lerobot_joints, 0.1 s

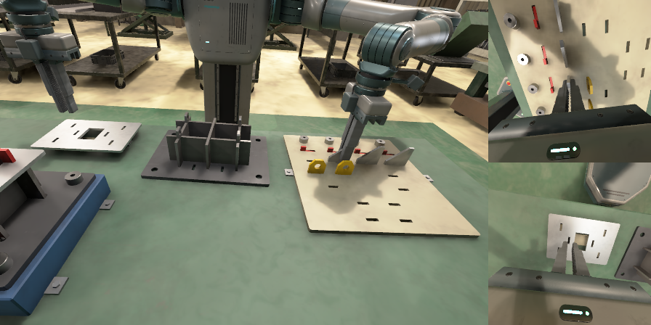R joints 105 67 -104 118 -85 87 -129, 508 -380 92, 0 0 -100, 1 100 0, 13. L joints 85 57 -88 108 86 -89 -38, 570 336 29, -1 0 -100, 100 0 -1, 6. Torso joints 637. Camera 1072 51 358, -80 4 -60, 1 100 6
{"right_j1.pos": 104.6, "right_j2.pos": 66.5, "right_j3.pos": -103.5, "right_j4.pos": 117.9, "right_j5.pos": -85.0, "right_j6.pos": 87.0, "right_j7.pos": -128.9, "right_grip.pos": 10, "left_j1.pos": 84.5, "left_j2.pos": 56.6, "left_j3.pos": -87.8, "left_j4.pos": 108.1, "left_j5.pos": 86.5, "left_j6.pos": -88.7, "left_j7.pos": -38.4, "left_grip.pos": 4, "t1.pos": 637.1}

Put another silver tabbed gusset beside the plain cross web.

{"right_j1.pos": 104.6, "right_j2.pos": 66.6, "right_j3.pos": -103.5, "right_j4.pos": 118.0, "right_j5.pos": -85.0, "right_j6.pos": 86.9, "right_j7.pos": -129.0, "right_grip.pos": 10, "left_j1.pos": 88.3, "left_j2.pos": 55.8, "left_j3.pos": -85.5, "left_j4.pos": 108.6, "left_j5.pos": 90.0, "left_j6.pos": -92.8, "left_j7.pos": -35.0, "left_grip.pos": 0, "t1.pos": 637.2}
